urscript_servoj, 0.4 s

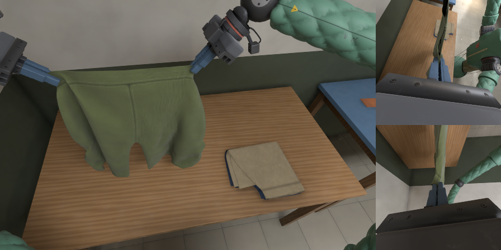R joints 152 27 -117 90 -12 66 129, 639 57 584, 0 64 -77, -98 -14 -11, 2. L joints 104 57 -47 84 136 -108 -31, 640 406 582, -1 -75 -67, -100 1 0, 3. Torso joints 466. Base. Camera 204 163 913, 59 -13 -79, -17 -98 3
servoj([2.6526, 0.4748, -2.0461, 1.5697, -0.2179, 1.1575, 2.2515]) # right
rq_move(251) # right
servoj([1.8149, 0.9926, -0.8252, 1.4692, 2.3755, -1.8895, -0.5413]) # left
rq_move(248) # left
set_torso([0.466])
set_base([0.000, 0.000, 0.0000])

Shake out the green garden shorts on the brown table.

servoj([2.6831, 0.5217, -2.0526, 1.7193, -0.2301, 1.0636, 2.2872]) # right
rq_move(255) # right
servoj([1.7560, 1.0930, -0.8115, 1.6204, 2.4232, -1.8213, -0.5311]) # left
rq_move(255) # left
set_torso([0.468])
set_base([0.000, 0.000, 0.0003])
